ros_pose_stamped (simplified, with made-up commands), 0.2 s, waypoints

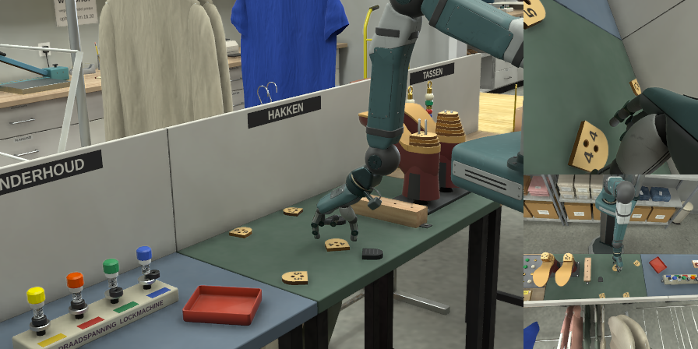R 478 254 829, 22 -17 -96, 62 78 0, 48, tips 15 4 124, 15 90 126, 6 43 74. Base. Camera -924 1005 1440, 89 -36 -28, -39 -92 -4
pose: {position: {x: 0.4781, y: 0.2542, z: 0.8292}, orientation: {x: 0.325, y: 0.935, z: -0.045, w: 0.134}}
gripper: {position: 0.0478}
thumb: {thumb_x: 0.0150, thumb_y: 0.0038, thumb_z: 0.1245}
index: {index_x: 0.0153, index_y: 0.0897, index_z: 0.1256}
middle: {middle_x: 0.0062, middle_y: 0.0434, middle_z: 0.0742}
base: {forward: 0.0000, left: 0.0000, turn_left: 0.000}

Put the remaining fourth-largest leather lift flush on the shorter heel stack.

pose: {position: {x: 0.4774, y: 0.2547, z: 0.8289}, orientation: {x: 0.233, y: 0.946, z: -0.048, w: 0.221}}
thumb: {thumb_x: 0.0151, thumb_y: 0.0037, thumb_z: 0.1245}
index: {index_x: 0.0153, index_y: 0.0903, index_z: 0.1255}
middle: {middle_x: 0.0062, middle_y: 0.0435, middle_z: 0.0741}
